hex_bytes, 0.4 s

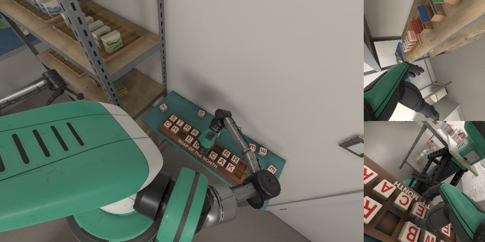R 168 827 332, -4 100 0, -59 -2 -81, 39, tips 15 19 125, 24 73 126, 6 73 126, -10 43 56, -22 41 51. L -587 659 522, -69 70 -20, 1 -27 -96, 96, tips 15 12 123, 21 -106 124, 4 -106 125, -13 -107 122, -28 -104 102. Base. Camera 879, 4 85 52, 100 -5 0

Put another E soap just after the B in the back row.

97B6E272F84379CA067517FF7DE80180082E8008008308018027D48458097F2854800800800800800800000800800800800800800800800800800800800800800800800800800
